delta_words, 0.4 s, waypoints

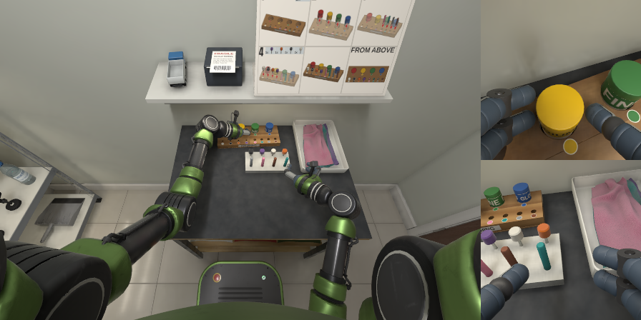R 224 656 386, 2 52 85, 100 1 -3, 54, tips 0 -36 146, 12 35 146, -12 35 146. L 1 732 651, 29 66 70, 91 3 -41, 42, tips 0 30 146, 12 -30 147, -12 -29 146. Base. Head 0 57. Camera 787, 0 84 54, 100 0 0

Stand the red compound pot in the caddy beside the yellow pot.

R right 0 open 1t500500500i500500500m500500500 L left 1 up 6 near 4 tipaway 0 open 4t500502500i500498500m500498500 B500500500
